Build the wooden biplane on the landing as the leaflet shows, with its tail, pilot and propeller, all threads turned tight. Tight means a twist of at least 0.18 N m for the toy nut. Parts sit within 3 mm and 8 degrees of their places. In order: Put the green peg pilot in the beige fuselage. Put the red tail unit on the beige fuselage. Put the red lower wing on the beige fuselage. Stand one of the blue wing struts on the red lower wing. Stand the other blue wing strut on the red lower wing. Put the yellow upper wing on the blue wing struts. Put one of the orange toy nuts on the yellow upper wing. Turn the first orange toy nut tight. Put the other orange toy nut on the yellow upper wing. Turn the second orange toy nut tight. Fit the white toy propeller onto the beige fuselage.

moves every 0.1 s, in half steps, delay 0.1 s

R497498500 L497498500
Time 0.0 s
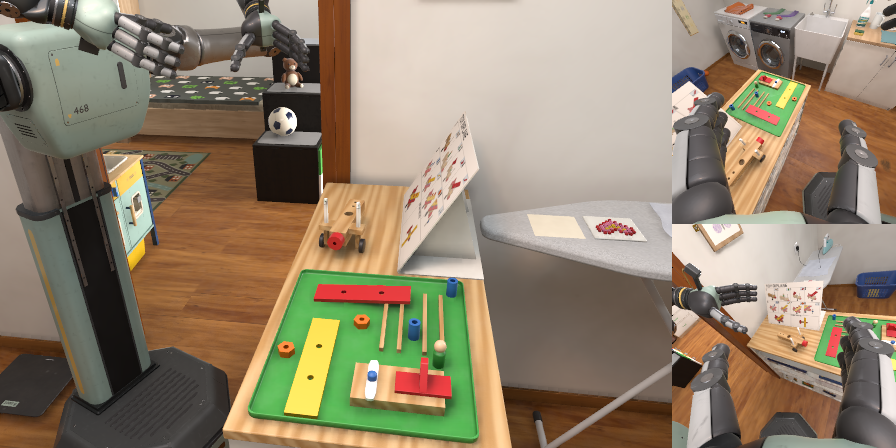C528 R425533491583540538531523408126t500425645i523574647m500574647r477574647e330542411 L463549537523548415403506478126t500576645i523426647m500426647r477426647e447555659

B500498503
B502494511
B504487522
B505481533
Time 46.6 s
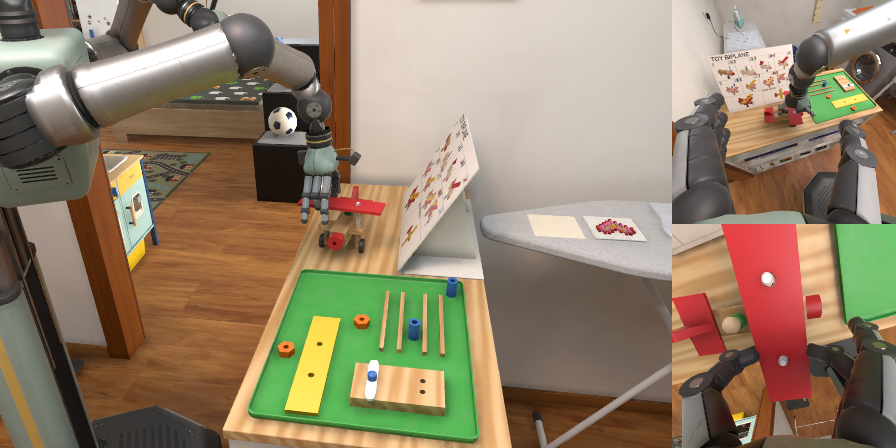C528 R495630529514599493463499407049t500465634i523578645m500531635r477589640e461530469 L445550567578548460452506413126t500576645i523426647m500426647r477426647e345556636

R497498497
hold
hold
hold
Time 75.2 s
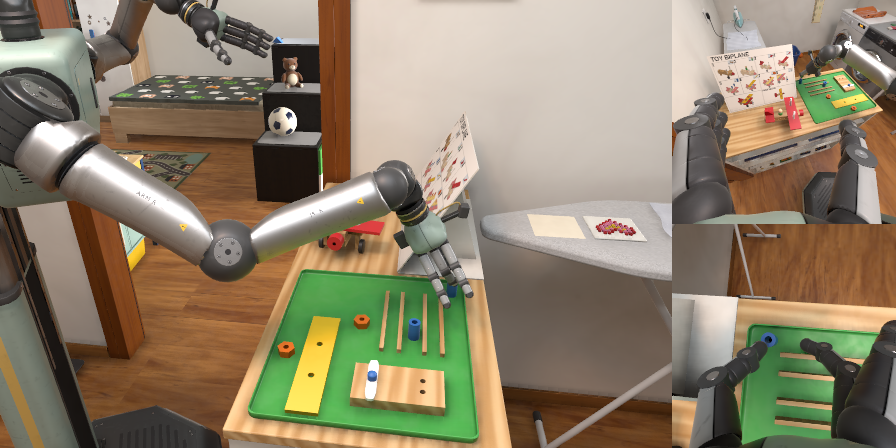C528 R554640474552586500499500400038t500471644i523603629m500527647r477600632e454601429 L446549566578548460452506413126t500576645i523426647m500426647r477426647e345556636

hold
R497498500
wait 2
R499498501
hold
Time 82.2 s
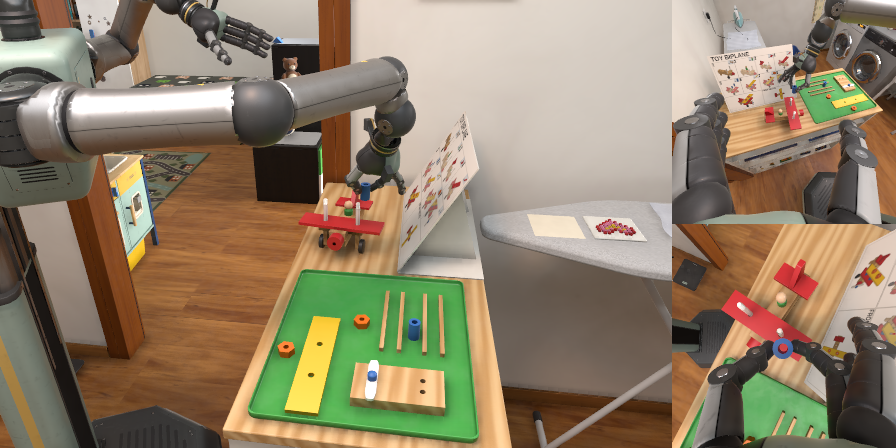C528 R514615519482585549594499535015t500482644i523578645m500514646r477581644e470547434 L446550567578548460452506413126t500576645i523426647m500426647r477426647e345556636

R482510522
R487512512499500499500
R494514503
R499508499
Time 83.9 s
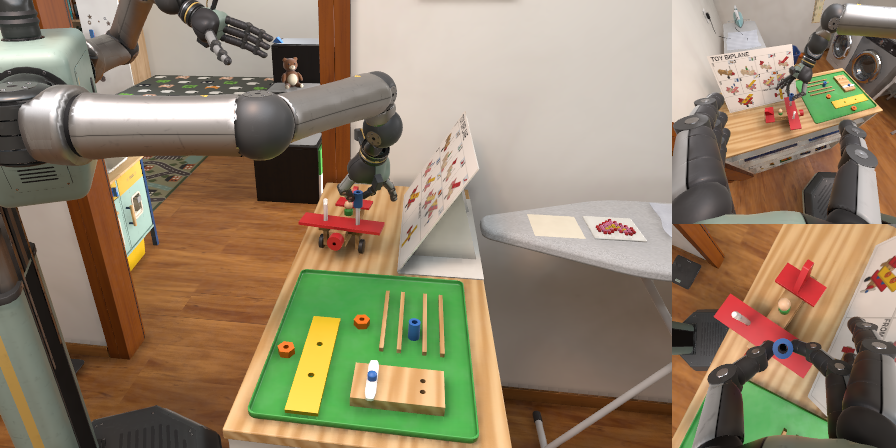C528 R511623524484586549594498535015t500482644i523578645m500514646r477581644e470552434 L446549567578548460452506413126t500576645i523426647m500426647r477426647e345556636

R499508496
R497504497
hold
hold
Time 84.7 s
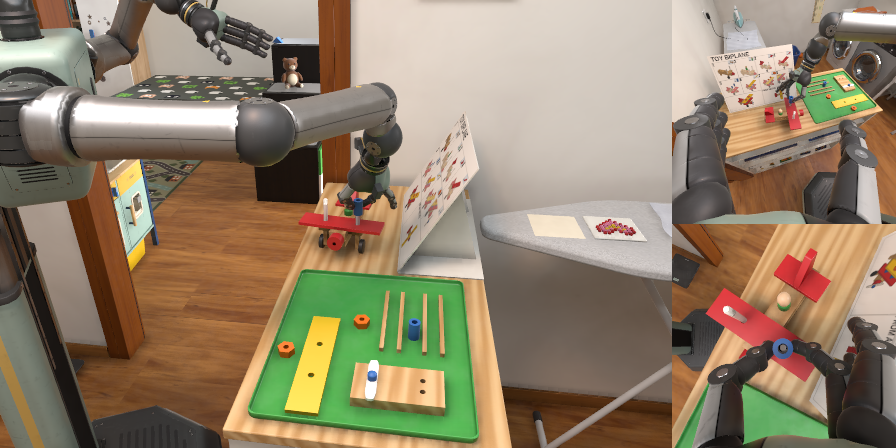C528 R511628524484586549594498535015t500482644i523578645m500514646r477581644e470555435 L446549567578548460452506413126t500576645i523426647m500426647r477426647e345556636

R499526499
R497522497
R497512497
hold
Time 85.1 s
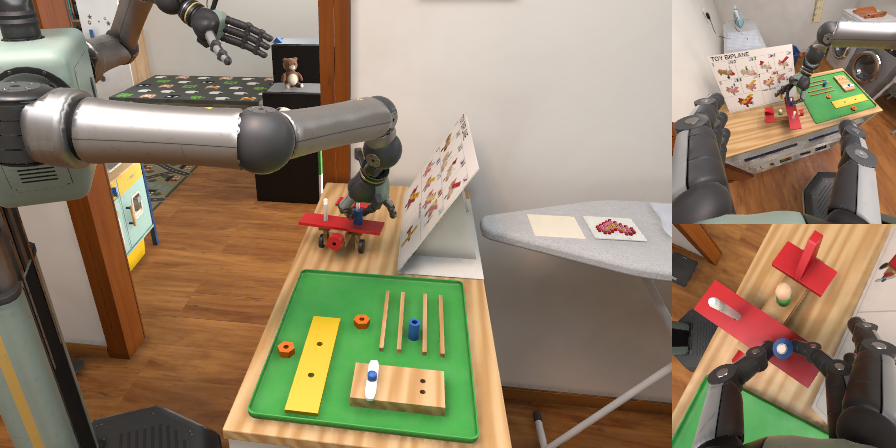C528 R511634524484586549593498535015t500482644i523578645m500514646r477581644e469558436 L446550567578548460452506413126t500576645i523426647m500426647r477426647e345556636

hold
R497500497t500512495m500483493r500499500
Rt500504499m500494498
Rt500499500m500501500r500501500
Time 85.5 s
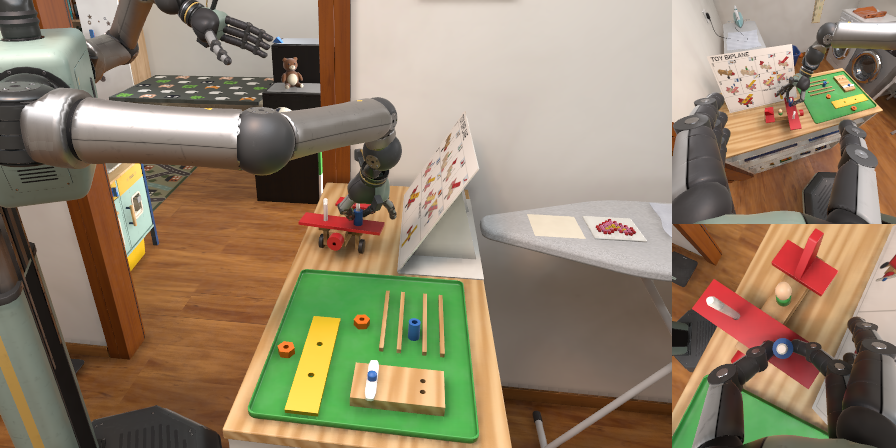C528 R511634524484586549594497535015t500482644i523578645m500514646r477580645e469558436 L446549566578548460452506413126t500576645i523426647m500426647r477426647e345556636

Rr500501500
Rt500499500
Rt500499500m500500499
Rt500497500m500502500
Rt500492500i500508496m500508500r500507496
Rt500489500i500514492m500512500r500512493
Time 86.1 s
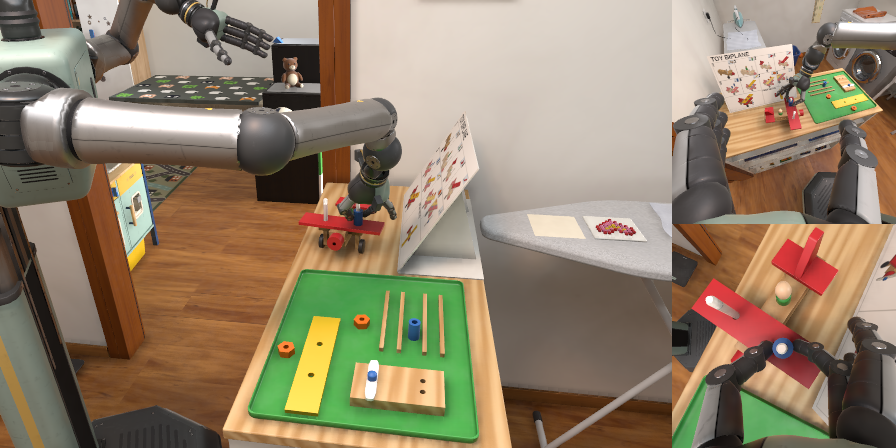C528 R511634524484586549594498535021t500479645i523578645m500517646r477581644e469559436 L446550567578548460452506413126t500576645i523426647m500426647r477426647e345556636

Rt500492500i500514492m500510500r500513492
Rt500496500i500513492m500505500r500511492
Ri500510493r500508494
R500488494i500509494r500508494
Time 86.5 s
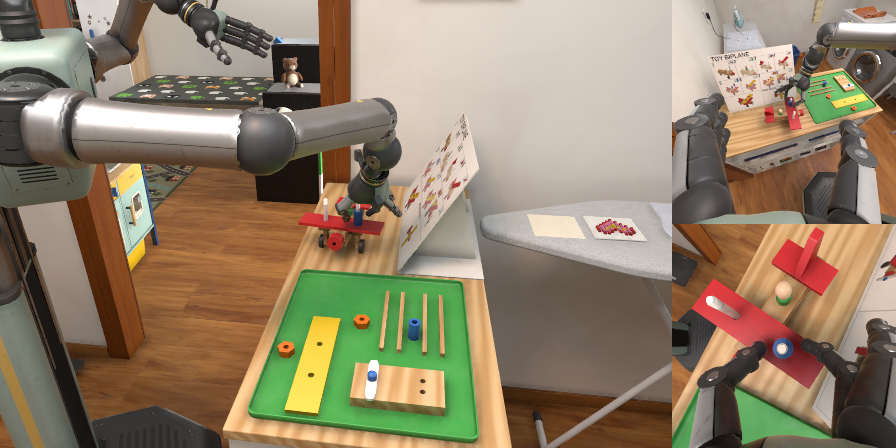C528 R511634524484586549594498535040t500470645i523594636m500528646r477595636e469559436 L446549566578548460452506413126t500576645i523426647m500426647r477426647e345556636

R500468489i500507495r500506495
R501452486499496490500t500501500i500505496m500499500r500504497e502468482
R501448483498486472500
R499452479493476452500
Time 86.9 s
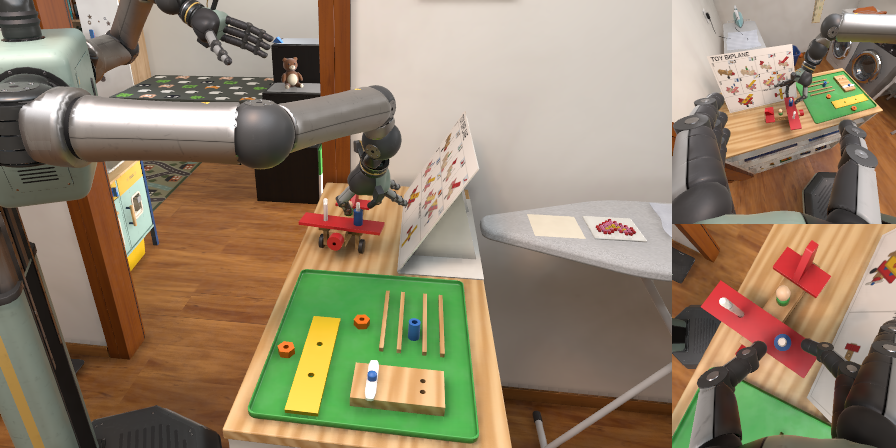C528 R512627522488587548592492538039t500471645i523602630m500527646r477601630e470555433 L446550567578548460452506413126t500576645i523426647m500426647r477426647e345556636

R500454473490466436500
R500460467484458430500
R503464459479454430500e488452451
R503470453474452434500
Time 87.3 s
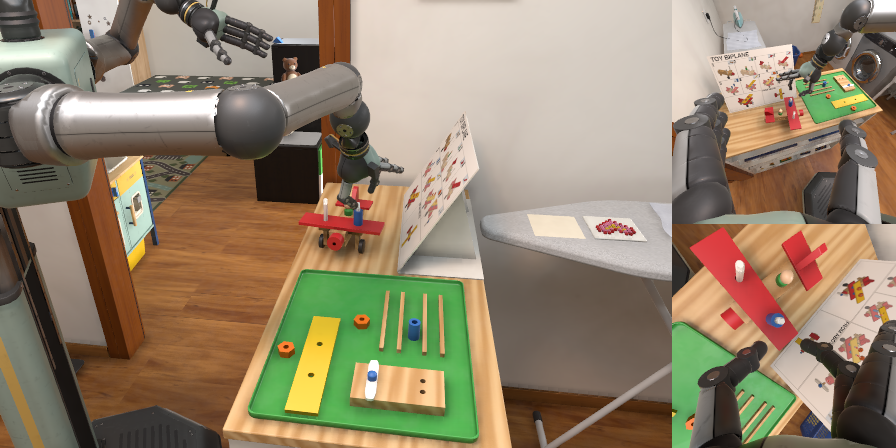C528 R513618515518590540565459563038t500471645i523602630m500527646r477603629e468547420 L445549566578548460452506413126t500576645i523426647m500426647r477426647e345556636

R505478449468450437500
R508484447464448441500
R509490445461446446500
R508496444457444450500
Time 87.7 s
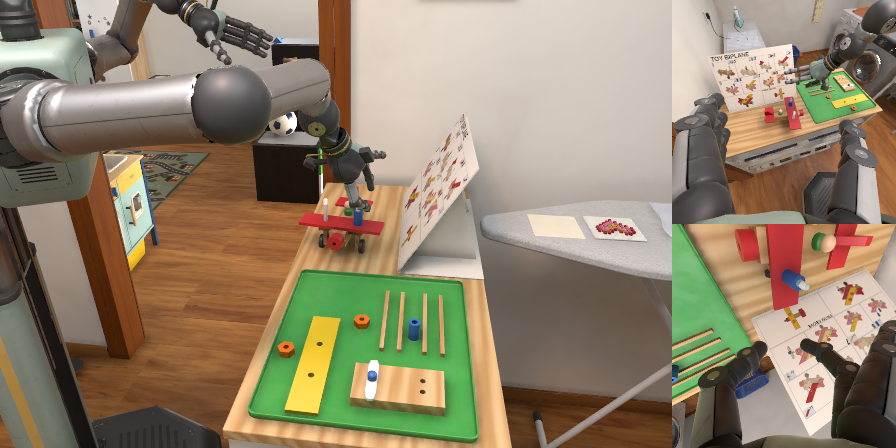C528 R515614504545584531514459590038t500471645i523602630m500527646r477603629e465539412 L446549566578548460452506413126t500576645i523426647m500426647r477426647e345556636

R508500441454444453500e487484471
R509502442451444459500e485480473
R512506440446440463500
R512510442445440470500
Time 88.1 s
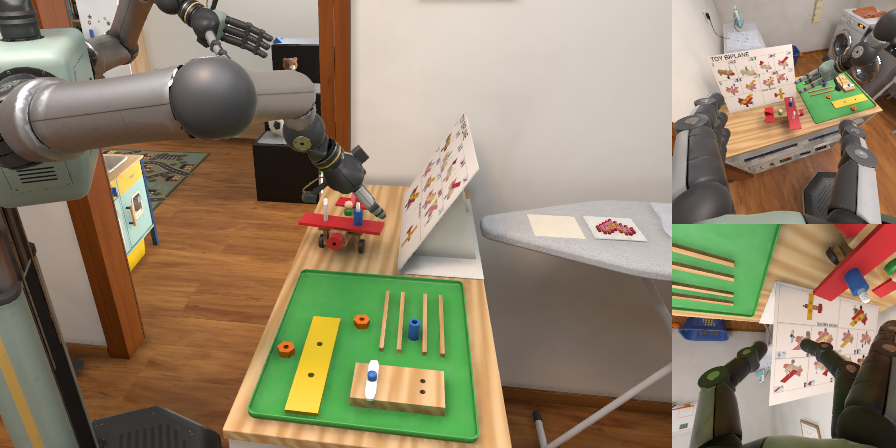C528 R518614491559577525464497593038t500471645i523602630m500527646r477603629e462535404 L446549566578548460452506413126t500576645i523426647m500426647r477426647e345556636

R512514442443440477500
R513518441440440479500e489490483
R513518444441438484500e489486485
R512520445441438489500e492494488
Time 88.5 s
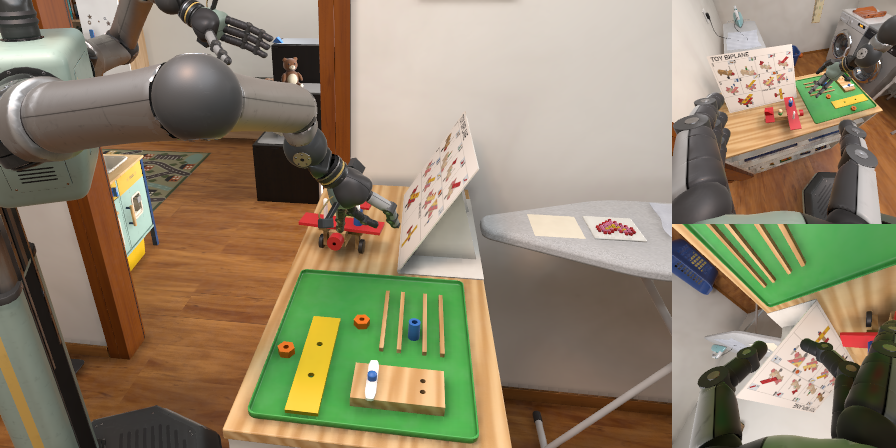C528 R521618479562576519431541559038t500471645i523602630m500527646r477603629e458533398 L446549566578548460452506413126t500576645i523426647m500426647r477426647e345556636

R512524445441440492500e496508490
R513526447439438496500e500512494
R515528448439438499500e506514503
R512532451439438502500e508506512
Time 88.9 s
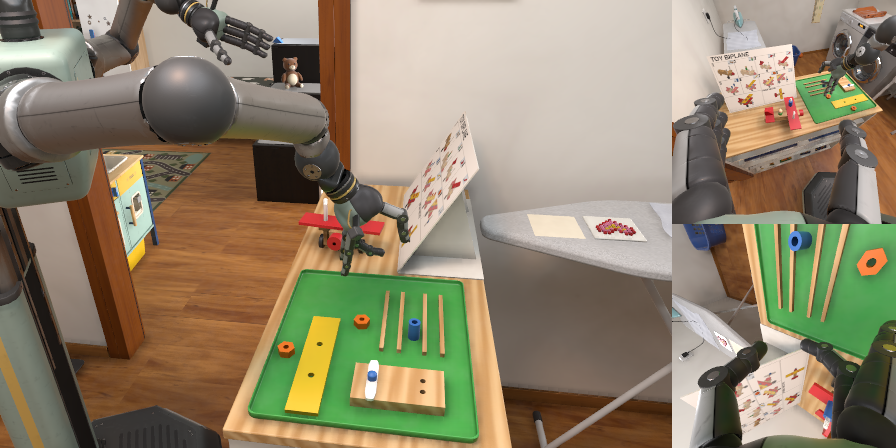C528 R524623467557581511418558499038t500471645i523602630m500527646r477603629e457533395 L446549566578548460452506413126t500576645i523426647m500426647r477426647e345556636

R512534451436438505500e513512520
R513534452436438508500e519510532
R510538458439442510500e519516532
R511536462443446509500e523514542
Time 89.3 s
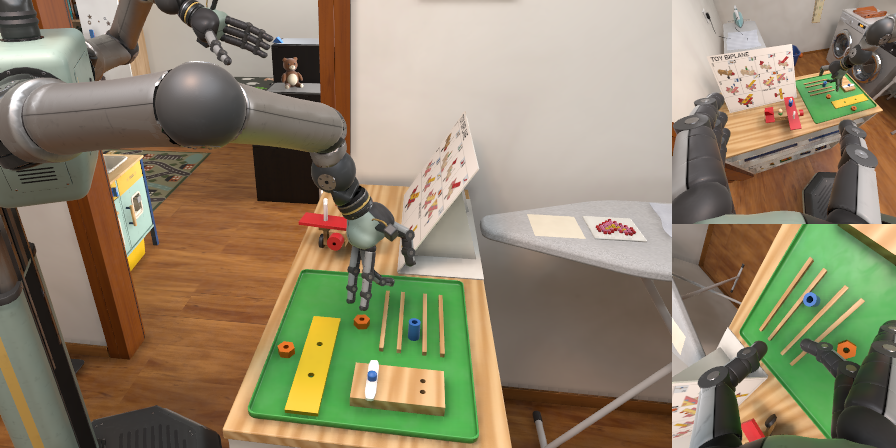C528 R527631456551586497431539439038t500471645i523602630m500527646r477603629e459535399 L446549566578548460452506413126t500576645i523426647m500426647r477426647e345556636

R508536468449452509500e521520540
R507528475457462507500e519526535
R504524480467474506500e516516535
R500516489480484505500e513504532
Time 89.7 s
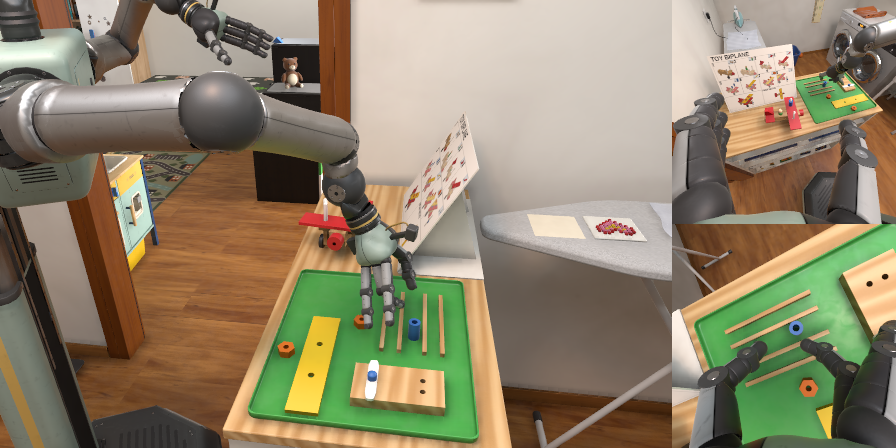C528 R529638450548586481454506411038t500471645i523602630m500527646r477603629e463539405 L446550566578548460452506413126t500576645i523426647m500426647r477426647e345556636

R499504496491494503500e505502514
R497498497497498500500
hold
hold
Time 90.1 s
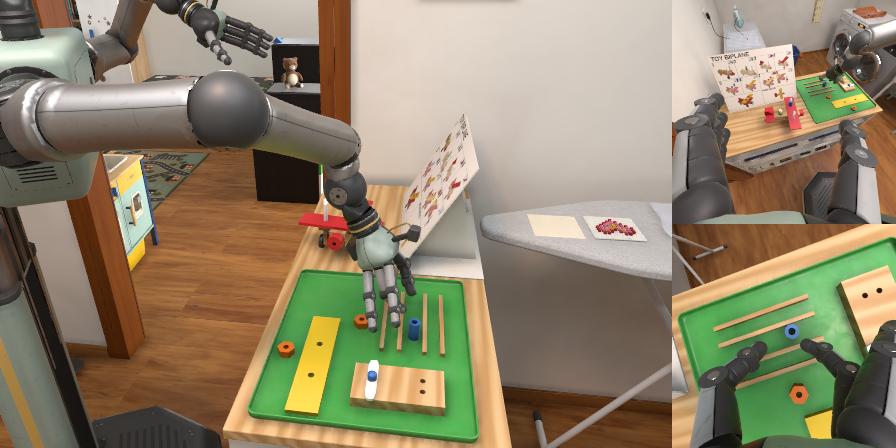C528 R530639449548585478459500409038t500471645i523602630m500527646r477603629e464540409 L446549566578548460452506413126t500576645i523426647m500426647r477426647e344556636

R503514486499500499500
R508528473494500497500e502528496
R511538474e503542494
R511540482t500502500m500499500
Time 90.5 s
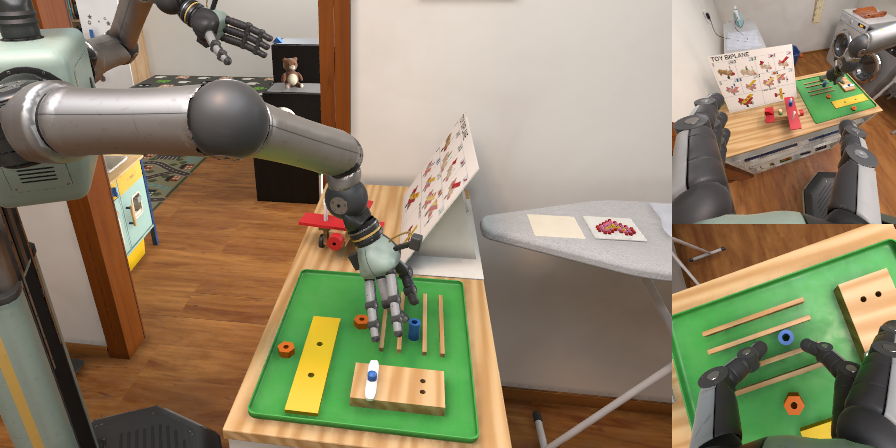C528 R531643445549584476459498409038t500471645i523602630m500527646r477603629e464542408 L446550566578548460452506413126t500576645i523426647m500426647r477426647e345556636

R507536490t500505500m500495500
R504528496t500508500m500492500
R501514499t500511500m500490500
Rt500502499m500497499
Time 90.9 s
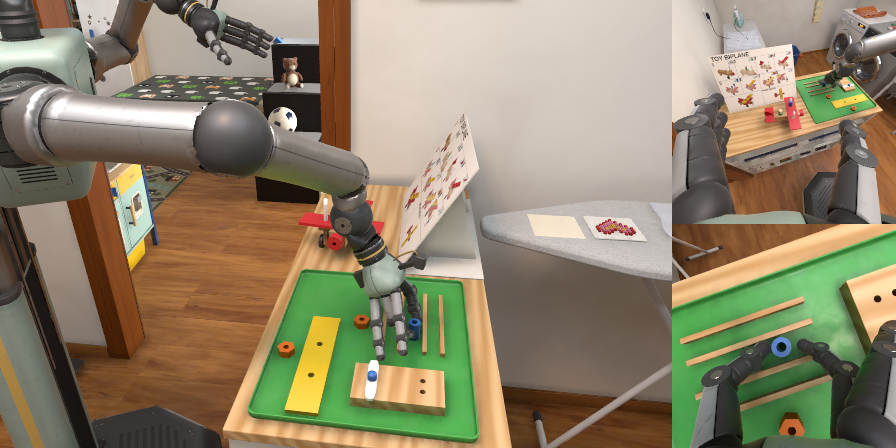C528 R533651444549584476459498409028t500476645i523602630m500521646r477604628e465548408 L446549566578548460452506413126t500576645i523426647m500426647r477426647e345556636

R499500499t500507498i500499501m500490497r500495504
Rt500513496i500495504m500482493r500494505
Rt500516494i500492506m500478491
Ri500493505r500494505
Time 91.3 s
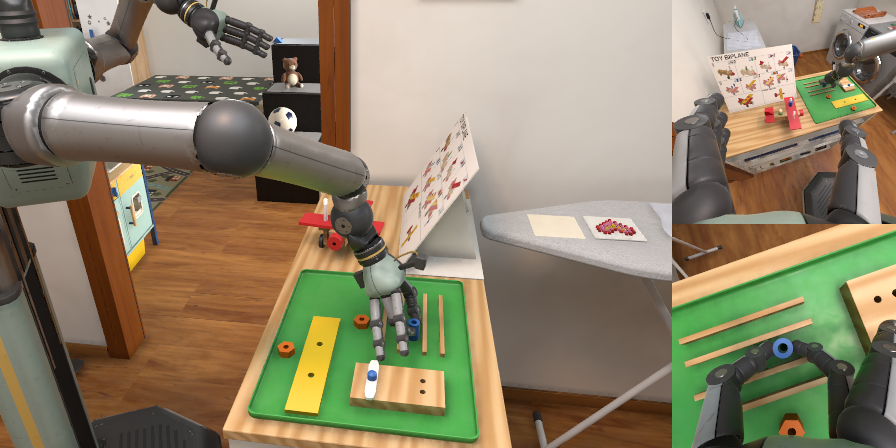C528 R533651443549584475459497409015t500482644i523599632m500515645r477603629e465549409 L445549566578548460452506413126t500576645i523426647m500426647r477426647e345556636

Ri500494505m500479491r500494505
Ri500493504
Ri500493504r500494505
Rt500514495i500494504
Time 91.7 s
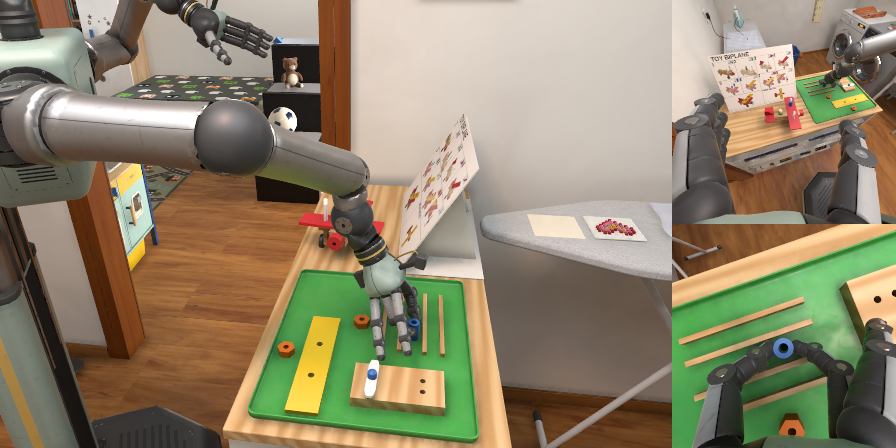C528 R533651444548584475459497409015t500483644i523590639m500515645r477602629e465549409 L446549566578548460452506413126t500576645i523426647m500426647r477426647e345556636

R499498499i500493504r500494505
R499480499
R499460499
R497444503504492496500t500511496i500496502m500483493r500494505
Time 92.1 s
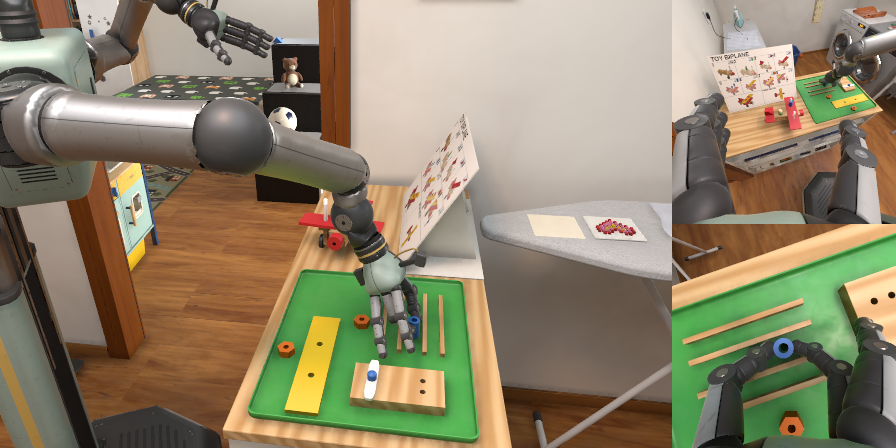C528 R533648443549584476459497409015t500483644i523583643m500515645r477598633e465548408 L446550566578548460452506413126t500576645i523426647m500426647r477426647e345556636

R494440511507484496500t500507498i500496502m500490497r500494505
R486436526510476493500t500505498i500496502m500492497r500493505
R480436543510468490500r500493504
R472440556509466489500m500491497r500493504
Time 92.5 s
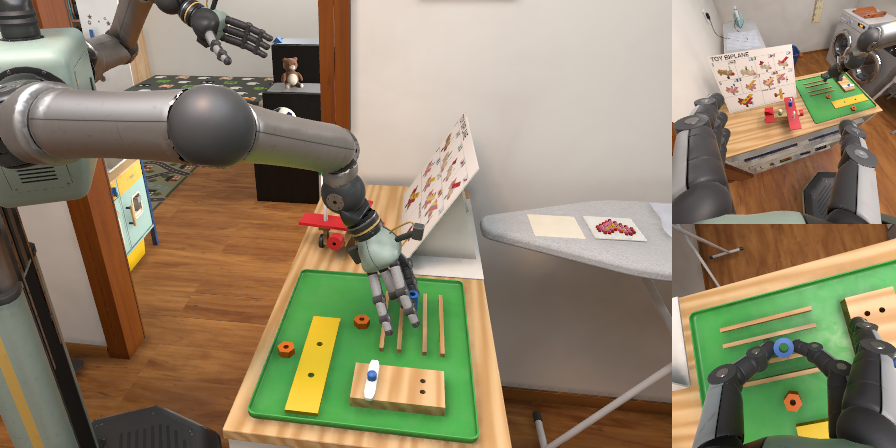C528 R531636448554583488472504404016t500482644i523579645m500516646r477591638e461542400 L446549566578548460452506413126t500576645i523426647m500426647r477426647e345556636

R468448565509466489500t500507498m500489496r500493504
R465454574509466489500t500506498m500491497r500493504e488484484
R459454582506466489500t500507498m500489496r500494503
R454460583503468492500t500506498m500491497r500495502
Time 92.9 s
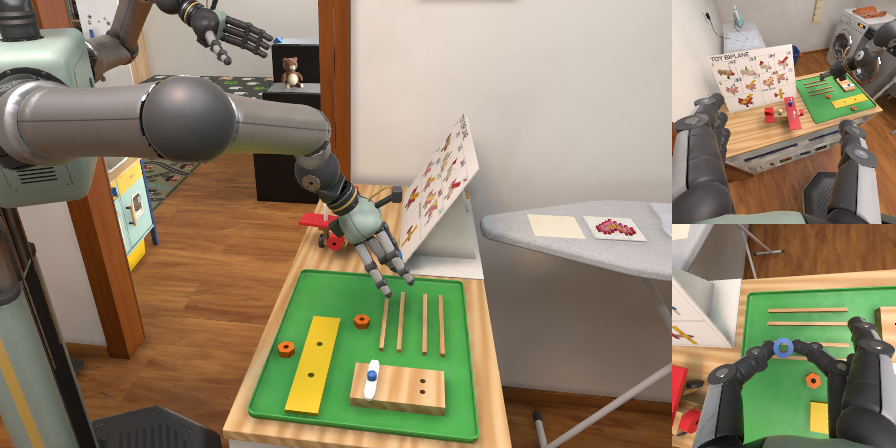C528 R524625464562578508498511401016t500482644i523578645m500516646r477583643e457538393 L446549566578548460452506413126t500576645i523426647m500426647r477426647e345556636

R452464586502470493500
R449470586499472496500r500497501
R447474587496472498500e519478547
R444476590494472500500e521472557
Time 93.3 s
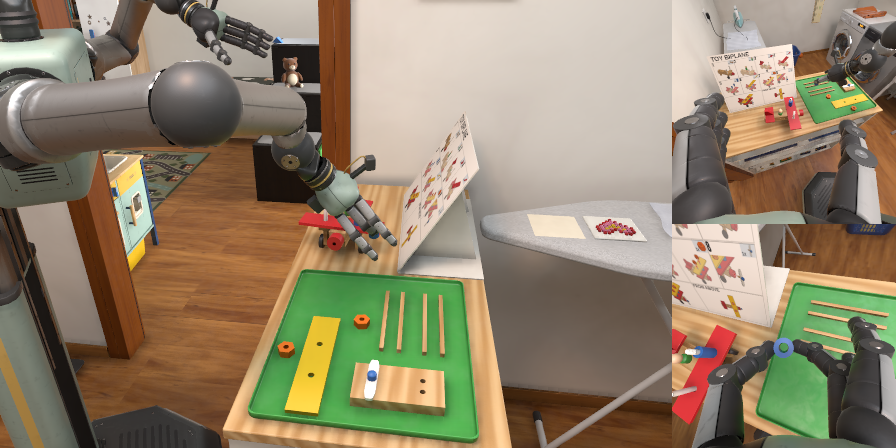C528 R514618483562576521521510403016t500482644i523578645m500516646r477578645e458535397 L446549566578548460452506413126t500576645i523426647m500426647r477426647e345556636

R441480590491472503500e520472566
R442484587491472505500e519476570
R440486588490472507500
R440492586490474507500
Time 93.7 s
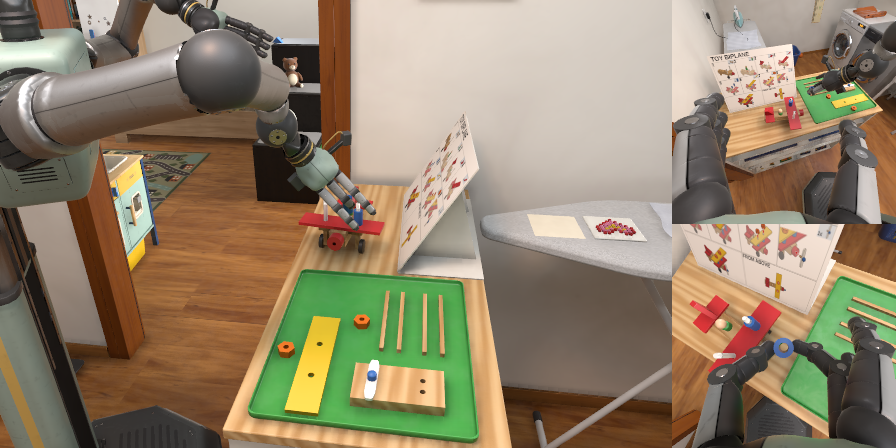C528 R502614503554579529541505409016t500482644i523578645m500516646r477577645e463529411 L446549566578548460452506413126t500576645i523426647m500426647r477426647e345556636

R442498581491474508500
R446502572491474508500
R455506558494478505500
R464508544496484504500
